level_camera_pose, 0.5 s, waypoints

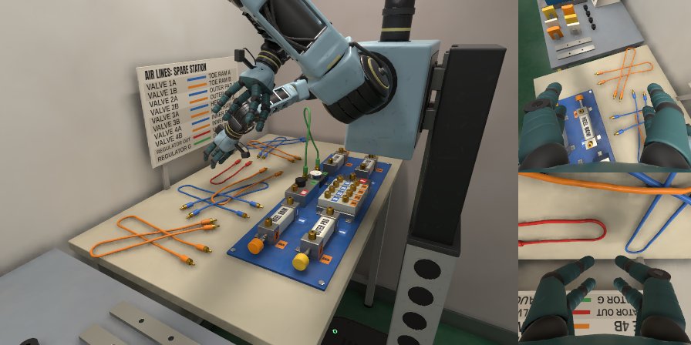R -161 399 1022, -53 79 31, -50 0 -87, 27, tips 18 -21 131, 19 22 131, -19 21 131, -19 -21 131. L -54 181 739, -50 77 -41, -64 0 77, 112, tips 19 66 131, 19 -66 131, -19 -66 131, -19 66 131. Base. Camera 495, -1 40 92, 100 2 0
R460600506447579531450500413027t500500500i500500500m500500500r500500500 L487545435450577459436500577112t500500500i500500500m500500500r500500500 B500500500

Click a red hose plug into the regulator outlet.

R458568506475596515449500414027
